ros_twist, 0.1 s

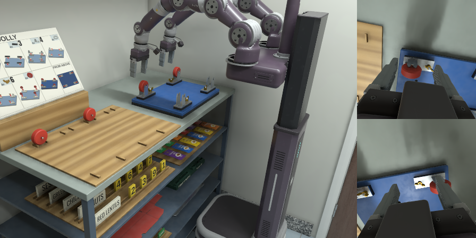R 606 -106 157, 11 0 -99, -1 -100 0, 80. L 605 154 156, 10 0 -99, 1 -100 0, 78. Base. Camera -360 1428 634, 45 -79 -42, -86 -51 5

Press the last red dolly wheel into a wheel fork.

right_twist: {linear: {x: 0.001, y: -0.010, z: -0.002}, angular: {x: 0.00, y: 0.00, z: 0.00}}
right_gripper: {position: 0.080}
left_twist: {linear: {x: 0.001, y: -0.010, z: 0.001}, angular: {x: 0.00, y: 0.00, z: 0.00}}
left_gripper: {position: 0.078}
cmd_vel: {linear: {x: 0.000, y: 0.056}, angular: {z: 0.00}}
